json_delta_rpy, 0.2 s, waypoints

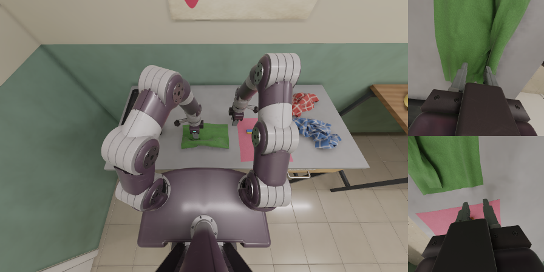R 468 -182 876, 1 0 -100, 100 -1 1, 33. L 396 47 858, 0 -1 -100, -100 1 0, 40. Base. Head 0 62. Camera 7 -1 1560, 47 0 -88, 0 -100 0

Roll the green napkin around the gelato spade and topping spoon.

{"right": {"position": {"x": 0.0, "y": 26.8, "z": -9.0}, "rotation": {"roll": 0.2, "pitch": 0.0, "yaw": 0.0}}, "left": {"position": {"x": 29.9, "y": 29.8, "z": 0.1}, "rotation": {"roll": 0.5, "pitch": -0.4, "yaw": 0.0}, "grip": 0.38}, "base": {"forward": 0.0, "left": 0.1, "turn_left": 0.0}}
